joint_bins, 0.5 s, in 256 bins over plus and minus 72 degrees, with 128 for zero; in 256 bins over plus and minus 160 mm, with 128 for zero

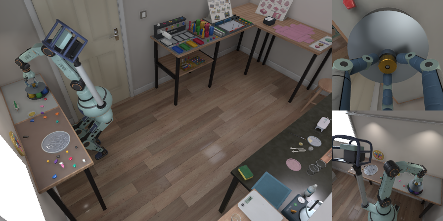R joints 44 2 112 9 58 9, 288 -265 102, 0 0 -100, 54 -84 0, 37, tips 0 -27 146, 23 13 146, -23 13 147. Torso joints 152. Base. Camera 294 1712 1411, -42 -56 -71, -80 59 1

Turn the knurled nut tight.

128 128 128 128 128 28 68 128 128 128 128 128 128 128 128 128 128 128 128 128
